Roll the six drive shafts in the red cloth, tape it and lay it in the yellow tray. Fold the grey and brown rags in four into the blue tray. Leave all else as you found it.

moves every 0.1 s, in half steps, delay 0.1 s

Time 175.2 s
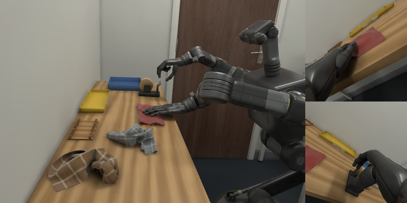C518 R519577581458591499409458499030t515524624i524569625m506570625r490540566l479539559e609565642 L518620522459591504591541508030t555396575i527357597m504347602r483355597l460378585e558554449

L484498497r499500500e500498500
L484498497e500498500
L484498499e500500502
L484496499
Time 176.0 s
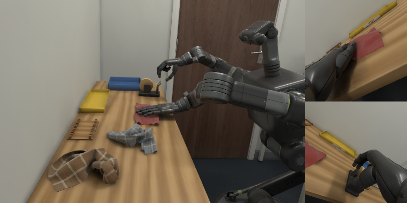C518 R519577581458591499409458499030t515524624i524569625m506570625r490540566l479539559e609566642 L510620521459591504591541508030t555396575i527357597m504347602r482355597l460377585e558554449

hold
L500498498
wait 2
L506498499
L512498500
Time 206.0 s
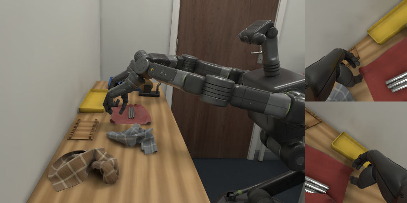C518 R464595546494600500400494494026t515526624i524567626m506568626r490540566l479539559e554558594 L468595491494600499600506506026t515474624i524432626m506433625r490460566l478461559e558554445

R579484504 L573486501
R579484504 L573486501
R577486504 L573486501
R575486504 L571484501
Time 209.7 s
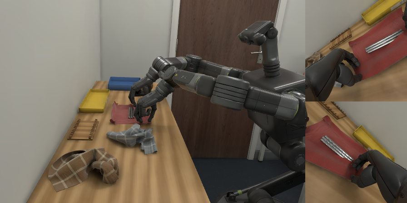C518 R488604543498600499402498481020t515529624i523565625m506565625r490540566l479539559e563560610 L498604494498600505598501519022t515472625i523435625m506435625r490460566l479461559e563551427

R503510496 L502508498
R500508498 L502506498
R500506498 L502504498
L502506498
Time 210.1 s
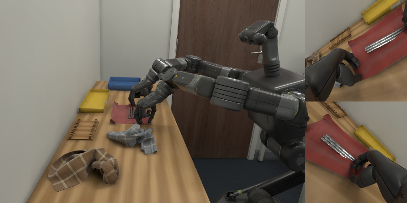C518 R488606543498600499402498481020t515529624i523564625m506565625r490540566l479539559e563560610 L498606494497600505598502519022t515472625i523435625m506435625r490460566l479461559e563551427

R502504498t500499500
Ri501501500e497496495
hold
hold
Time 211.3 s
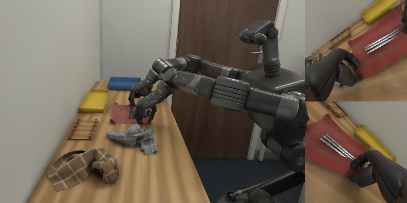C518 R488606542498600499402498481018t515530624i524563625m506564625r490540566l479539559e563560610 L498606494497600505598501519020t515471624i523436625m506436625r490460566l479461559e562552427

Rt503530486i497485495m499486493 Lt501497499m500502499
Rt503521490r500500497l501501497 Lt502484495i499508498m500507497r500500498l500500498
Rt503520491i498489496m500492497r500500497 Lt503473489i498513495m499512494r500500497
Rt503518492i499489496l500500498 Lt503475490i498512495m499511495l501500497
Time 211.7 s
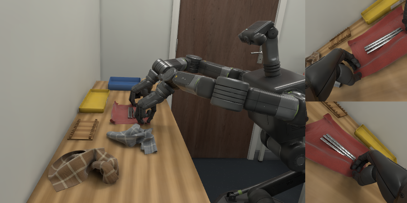C518 R488606542498600499402498481000t515543621i522558624m505557622r490540563l479539556e563560610 L498606494497600505598501519009t516465623i523441625m506441624r490460566l479461559e562552427

Rt502515494i499490497m500493498r500500497l500500498 L504500499t501484493i499508497m499508497r500500497
Rt501511496i499492498m500495499l500500498 Lt501487495i499507498m500506498r500500497l501499498
Rt501507498i499494499m500497499r500501497l500501498 L504500499t501491496i499506498m500505498l501500498
Rt500504499i500496499m500498500l500501498 Lt500494498i499505499m501504499r500500497l500500498
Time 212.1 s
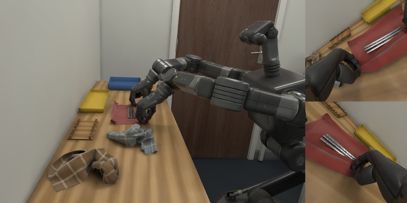C518 R488606542498600499402498481000t516543621i523557624m506557623r490540559l479540554e563560610 L498606494497600505598502519000t516458621i523444624m505444623r490460562l479461556e562552426

Rt500501500i500497499m500499500r500501498 Lt499498500i500503500m500502500l500500498
R504502499t500499501i500498500m500500501r500501499l500501499 Lt499500501i500502500m500501501r500499497l500500498
Rt499498501i500499500m500501501 Lt499501501i500501500l500499498
Rt499497501r500501502l500500502 Lt499502501l500499499
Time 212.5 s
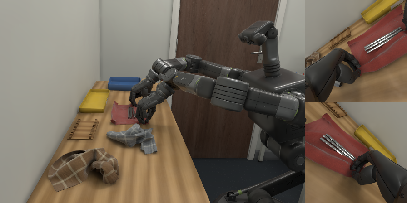C518 R488606542498600499402498481000t516541622i524557625m506557624r490541557l478541552e563560610 L499606495497600505598502519000t516459622i523445625m506444624r490460559l479460553e563552426

Rr500500503l501499503 Lr500499501l500499501
Ri500500501r500500504l501499503 Lt499502501i500499500r500499502l500500502
Rt500498501m500501501r500499503l501499503 Lt499503501m500500501r500500503l500501503
Rt500498501i500501500r500499503 Lr500501503l500501503
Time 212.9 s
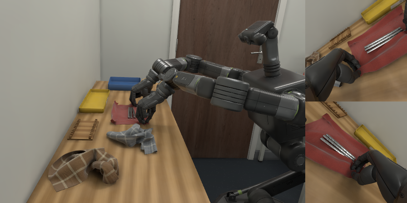C518 R488606542498600499402498481003t515539623i524557625m506557624r490541560l479541554e563560610 L499606494497600505598502519001t516460623i523444625m506445624r490459559l479459553e563552426

Rl500499502 Lm500499500r500501503
Rt500502500i500499500m500499500r500500502l500499502 Lt500500501i500501500m501500500r500500503l501500502
Rt501511496i499494498m500495498l500500501 Lt501490497i499506499m500505498r500500501
R502502498t503522491i498488496m500490495r499501498l500501499 Lt502479491i498512496m499510495r499499499l500500499
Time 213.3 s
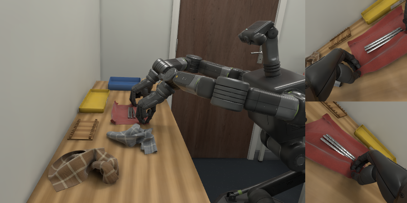C518 R488606542498600499402498481003t515538624i524557625m506557625r491541563l479539557e563560610 L499606495497600505598502519002t515461624i523443625m506444625r490459563l478460556e563552426

Rt504531484i497484493m499485492l501500498 Lt504469484i497517493m499516491r499500497l500500498
Rr500500497l501501498
Rr500500497l500501498 Lm501513493r500500497l501499498
Rl500500498 L502500498m503509495r500499497l501499498
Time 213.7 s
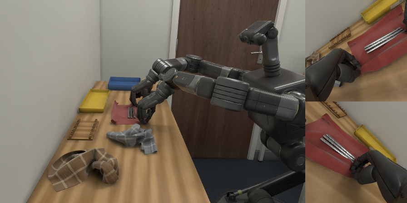C518 R488606542498600499402498481000t515541623i525554624m506556624r490541561l479540556e563560610 L499606495497600505598502519000t516457623i524446625m502451622r490459561l478460555e563552426

Rr500501497l500500498 Ll500499498
R502500500t504530484l500501498 Li496516493m502510495r500499497l500500498
Rr500501498l500501498 Lt503472485l500499498
Rr500501498l500501498 Lt502471484r500499498
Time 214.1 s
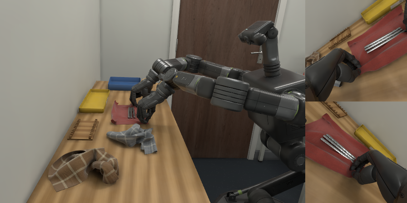C518 R488606542498600499402498481000t515541623i525554624m505556624r490542558l478541553e563560610 L499606495497600505598502519000t517457623i525446625m505451622r490458558l478459553e563552426

Li494517493m497511494r500499499l500499499
Lt501470484
Lm497512493
Lt501469484
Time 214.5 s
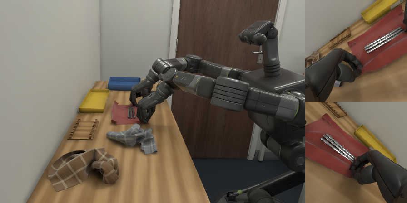C518 R488606542498600499402498481000t515541623i525554624m505556624r490543556l478542551e563560610 L499606494497600505598502519000t519458623i529448625m508451623r490457556l478458551e563552426

hold
Lm499512493
hold
R502500498
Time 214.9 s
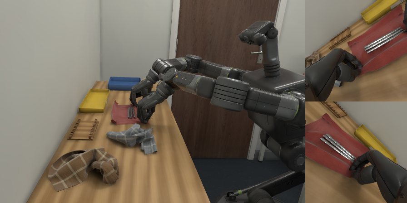C518 R488606542498600499402498481000t515541623i525554624m505556624r490543556l478542551e563560610 L499606495497600505598502519000t518457623i529448625m505452623r490457556l478458551e563552426

R502498498 L502498498
R502494498 L502494498
R502486498 L500488498
R500480500 L500482498
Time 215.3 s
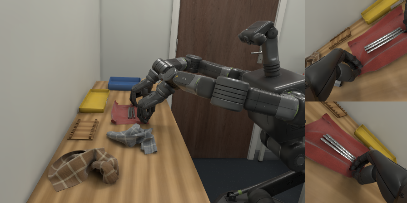C518 R488606542498600499402498481000t515541623i525554624m505556624r490543556l478542551e563560610 L499606494497600505598502519000t518457623i529448625m507452623r490457556l478458551e563551426

R500480500502500498500 L496480499500502498500
R498482500503502494500 L492482499501502496500
R494484497501502492500 L488484498501504494500
R492484499501502492500m500485492 L486486497501504492500
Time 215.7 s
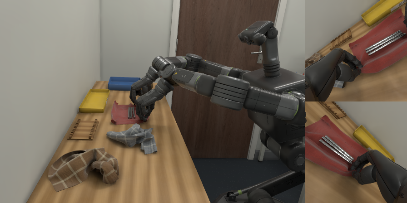C518 R488603543500600500402500481000t514542623i525554624m505556624r490543556l478542551e563558609 L498603494499600505598500518000t518456623i529448625m506452623r490457556l478458551e563550427

R492486501501502492500 L486486497501504492500
R494486499501504492500 L486486497501504492500
R496488499501504494500t504530484 L491488496501502494500
R498490500501502496500i495485493 L492492497501502494500
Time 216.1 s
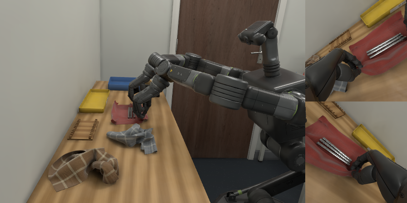C518 R486600543506600501402506483000t516542623i525554624m509555624r490543556l478542551e561556605 L495600494505600506599494515000t518456623i529448625m506452623r490457556l478458551e562550429

R498494498
R500496498
L502498498
hold
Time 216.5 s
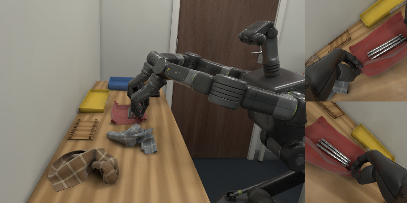C518 R486599543508600501402508484000t516542623i525554624m509555624r490543556l478542551e560556604 L493599494508599506599491514000t518456623i529448625m506452623r490457556l478458551e562551430

hold
R500496498500500498500 L498498498
R496496497501502496500 L494496497500500498500
R492496499501504494500 L488496498501502494500
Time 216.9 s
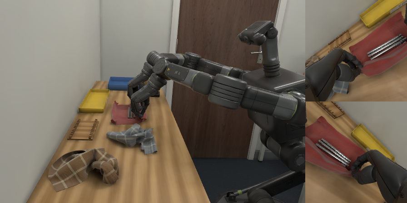C518 R486599543509600501402509484000t516542623i525554624m509555624r490543556l478542551e560556604 L493599494508599506599491515000t518456623i529448625m506452623r490457556l478458551e562551430

R490496498501504494500 L484496497501504494500
R490496498501504494500 L480498496501506494500
R488496498501504492500 L478496498501506492500
R488496498501504492500 L478496498501506492500e495504528
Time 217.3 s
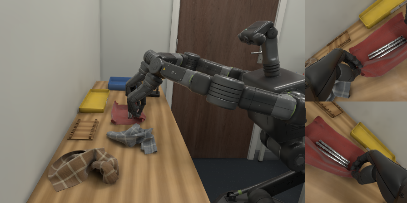C518 R484599543513599502402513487000t516542623i525554624m509555624r490543556l478542551e558555601 L490599494512599507598487512000t518456623i529448625m506452623r490457556l478458551e561552433

R488498498501504494500 L480498498501504494500
R488500500501504496500 L480498496501504496500
R486504499501506496500 L480502498501504496500
R486504499501506496500 L480504498501504496500
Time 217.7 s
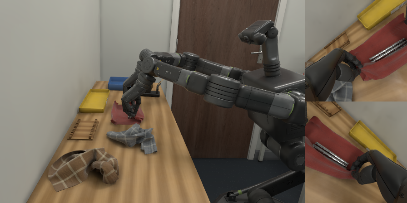C518 R481599543518598502402518490000t516541623i525554624m509555624r490543556l478542551e556555596 L485599493518598507598482508000t518456623i529448625m506452623r490457556l478458551e560553438

R486504497501504496500 L482506499500504498500
R488506500 L485508495
R490510498 L489510496500502500500
R492508499 L492510497
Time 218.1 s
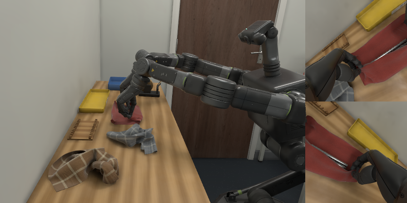C518 R478600543521598501402521493000t516541623i525554624m509555624r490543556l478542551e554556592 L481600493520598507598480506000t518456623i529448625m506452623r490457556l478458551e558555442

R494506497 L494506499
hold
hold
hold
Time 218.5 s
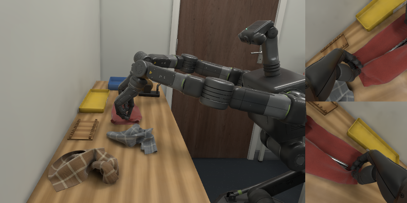C518 R476602542521598501402521493000t516541623i525554624m509555624r490543556l478542551e554557591 L479602493520598506598479505000t518456623i529448625m506452623r490457556l478458551e558556444

hold
hold
hold
R500498500 L502498498
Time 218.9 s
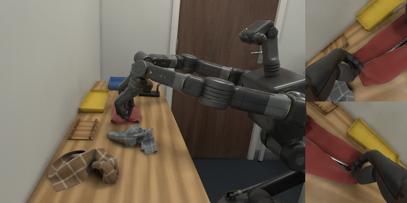C518 R476602542521598501402521493000t516541623i525554624m509555624r490543556l478542551e554557591 L479602493520598506598480505000t518456623i529448625m506452623r490457556l478458551e558556444

R498498500 L500498498
R494498497 L498500498
R491498496 L498500498
R490500498 L496500497
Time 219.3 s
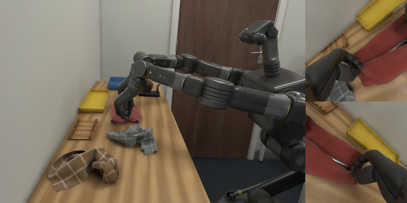C518 R475602542521598502402521493000t516541623i525554624m509555624r490543556l478542551e553557590 L479602493520598506598480505000t518456623i529448625m506452623r490457556l478458551e558556445

R490500498
R492498499 L498498498
L500498498
R500496500
